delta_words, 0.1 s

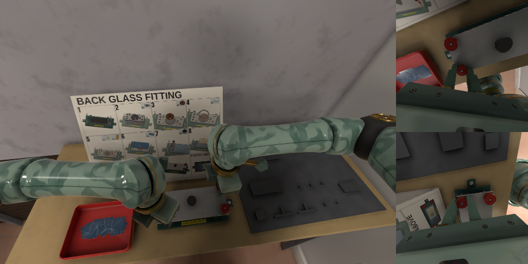R 67 485 210, 0 100 -1, 20 -1 -98, 23. L -101 483 130, 1 100 -1, 90 -1 -43, 23. Base. Head -7 49. Camera 546, 0 75 66, 100 0 0

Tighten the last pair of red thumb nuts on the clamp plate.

R up 1 away 1 cw 20 close 23 L right 0 cw 20 close 23 B500500500
